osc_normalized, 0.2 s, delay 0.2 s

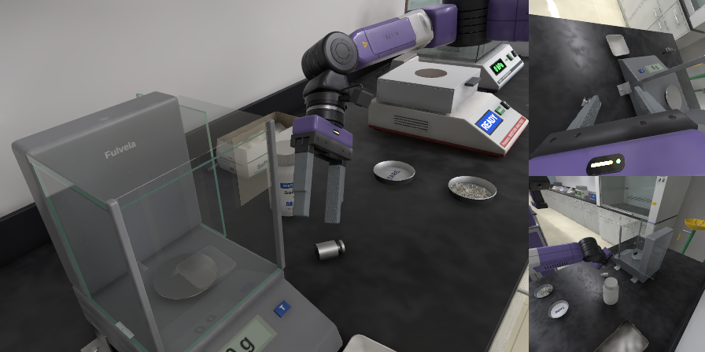R 721 386 108, -31 59 -75, 12 80 59, 75. Camera 413 818 486, 60 -62 -50, -75 -66 -8

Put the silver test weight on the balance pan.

[-0.009, -0.025, -0.021, -0.061, -0.147, 0.146, -0.37]
